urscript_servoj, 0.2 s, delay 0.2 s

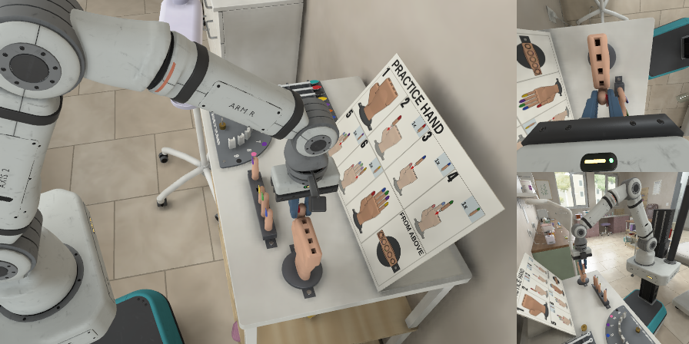R joints 15 23 103 0 52 -90, 559 -134 147, 1 -1 -100, -97 25 -2, 17. Torso joints 439. Camera 286 -492 817, 28 56 -78, 90 -44 1
servoj([0.2604, 0.4088, 1.8025, -0.0086, 0.9139, -1.5735])
rq_move(216)
set_torso([0.439])

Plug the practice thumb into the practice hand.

servoj([0.2607, 0.4374, 1.8161, -0.0072, 0.8729, -1.5748])
rq_move(255)
